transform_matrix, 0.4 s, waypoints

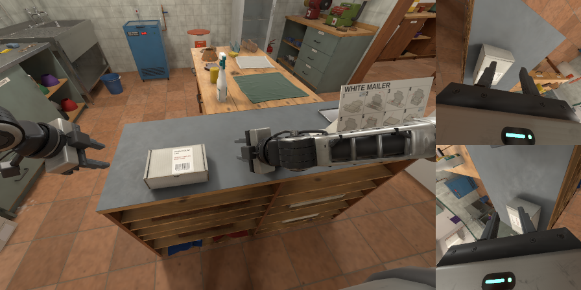R 443 -141 168, 70 28 -65, -68 -2 -74, 40. L 458 254 200, 44 -22 -87, 88 28 38, 50. Base. Head -10 46. Camera 119 -14 539, 68 -12 -72, -17 -98 0
right matrix: 0.223 -0.677 0.702 0.443 -0.959 -0.021 0.284 -0.141 -0.177 -0.736 -0.654 0.168; gripper: 0.040
left matrix: -0.161 0.882 0.442 0.458 0.936 0.279 -0.216 0.254 -0.314 0.379 -0.870 0.200; gripper: 0.050
base: 0.000 0.000 0.000
head: -0.173 0.802

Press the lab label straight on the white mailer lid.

done
